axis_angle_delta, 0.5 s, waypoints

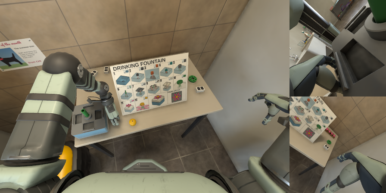R 341 -446 260, 0 0 -100, 100 0 0, 81, tips 13 -11 103, 20 89 104, 5 90 105, -8 34 56. L 403 177 23, 1 -1 -100, 89 46 0, 53, tips 13 -6 105, 20 -71 105, 5 -71 105, -8 -34 55. Base. Head 0 57. Camera 124 -1 700, 54 0 -84, 0 -100 0

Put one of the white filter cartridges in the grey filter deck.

right position: 0.0 0.0 0.0; thumb: 0.0 0.0 0.0; index: 0.0 0.0 0.0; middle: 0.0 0.0 0.0; ring: 0.0 0.0 0.0
left position: 0.0 0.0 1.6; gripper: 3.5; thumb: 0.1 -2.0 -0.2; index: -0.1 1.0 -0.1; middle: 0.0 1.0 -0.2; ring: 0.0 0.0 -0.3
head: -0.1 0.0
